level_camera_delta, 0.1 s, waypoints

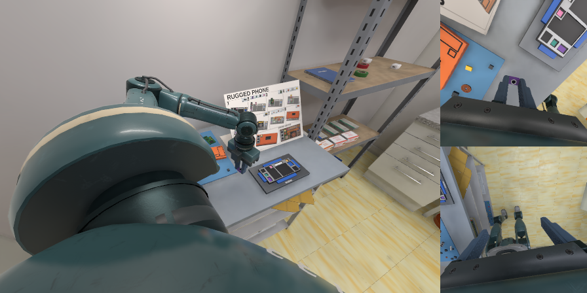R 322 193 -36, 0 100 0, 53 0 -85, 110. L 80 487 398, -1 100 0, 68 0 -74, 21. Base. Head 58 43. Camera 563, 0 68 73, 100 0 0

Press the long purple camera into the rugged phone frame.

R500500500 L588505497500528500479 B500500500 E498500
